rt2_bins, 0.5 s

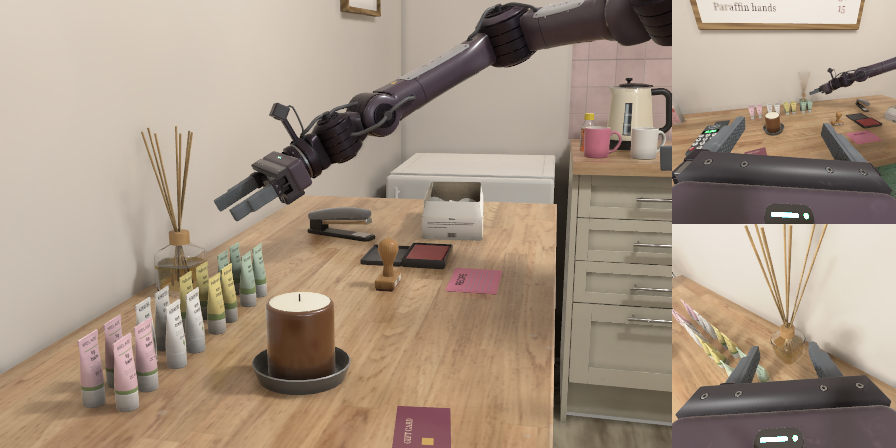R 629 -570 125, 89 -5 -46, -6 -100 1, 70. L 434 70 258, 57 -82 -9, -82 -56 -12, 110. Camera 1051 530 361, -47 -85 -22, -87 49 -2

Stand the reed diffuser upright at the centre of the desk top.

0 138 125 120 128 123 124 93 128 128 128 128 128 128 0
